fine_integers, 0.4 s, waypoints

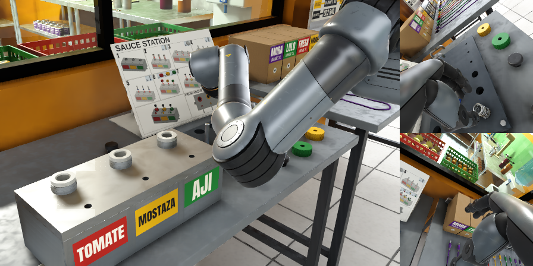R 432 -396 466, -1 0 -100, 90 -43 -1, 96, tips 17 -13 122, 29 106 123, 6 107 125, -18 107 121. L 426 56 96, 0 1 -100, -4 100 1, 34, tips 17 -21 124, 26 -72 125, 6 -72 125, -13 -40 67. Base. Camera -67 907 543, 51 -74 -43, -82 -58 3
43155,-39629,46601,-26491,-16776,56,9600,1686,-1271,12193,2906,10597,12349,560,10702,12461,-1797,10682,12107,42596,5637,9575,-677,31368,108,3428,1672,-2134,12391,2582,-7212,12467,560,-7212,12510,-1310,-4020,6659,0,0,0

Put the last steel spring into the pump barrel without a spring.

43164,-39618,46601,-26491,-16776,59,9600,1682,-1267,12195,2905,10594,12351,560,10697,12462,-1797,10676,12109,42760,5514,5410,-677,31474,4,3436,1683,-2140,12393,2589,-7129,12467,560,-7217,12506,-1312,-4006,6702,-1,4,-1
